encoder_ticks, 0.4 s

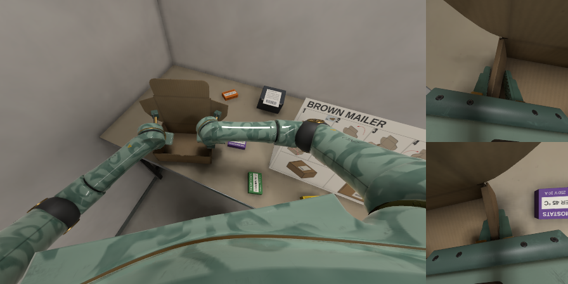R joints 58 20 -84 96 62 -104 123, 476 -69 801, 39 -9 -91, -23 -97 0, 9. L joints 37 26 -55 100 37 -95 66, 527 151 812, 57 7 -82, -21 -95 -23, 28. Torso joints 338. Base. Camera 132 -12 1359, 51 -9 -85, -17 -98 0
2710,2274,1087,3140,2749,870,3451,9,2468,2345,1424,3182,2472,972,2804,28,338,0,0,2048

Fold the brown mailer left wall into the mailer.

2708,2273,1084,3131,2743,880,3442,6,2464,2342,1412,3143,2444,1015,2792,26,337,0,0,2048
